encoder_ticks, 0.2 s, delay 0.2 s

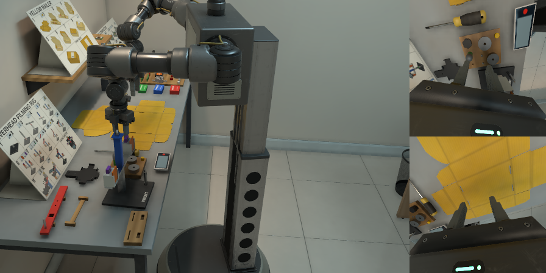R joints 98 69 -125 129 -66 -15 -13, 339 -421 188, 0 0 -100, -36 -93 -1, 53. L joints 89 -12 -117 92 -64 -2 67, 404 -54 153, -1 1 -100, -80 60 1, 38. Torso joints 861. Base. Camera 338 1418 1002, -16 -85 -50, -99 16 4
3159,2833,627,3513,1300,1880,1896,53,3056,1908,718,3095,1324,2028,2809,38,861,0,0,2048

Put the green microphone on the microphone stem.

3158,2833,627,3513,1301,1879,1895,53,2978,1905,696,2956,1341,2008,2593,38,862,0,0,2048
